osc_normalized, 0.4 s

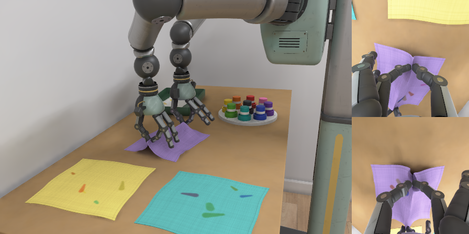R 397 138 52, -2 0 -100, -100 0 2, 0, tips 0 -6 144, 23 102 129, 0 11 147, -23 102 129. L 424 327 53, 0 1 -100, 100 8 0, 0, tips 0 12 144, 23 -77 145, 0 -5 143, -23 -78 145. Base. Camera -67 1122 443, 42 -84 -33, -90 -44 -4

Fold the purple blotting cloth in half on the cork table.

[0.019, 0.004, 0.144, 0.000, 0.000, 0.000, 1.00, 0.000, 0.000, 0.000, 0.000, 0.000, 0.000, 0.000, 0.000, 0.000, 0.000, 0.000, 0.000, -0.018, -0.002, 0.144, 0.000, 0.000, 0.000, 1.00, 0.000, 0.000, 0.000, 0.000, 0.000, 0.000, 0.000, 0.000, 0.000, 0.000, 0.000, 0.000, 0.000, 0.000, 0.000]
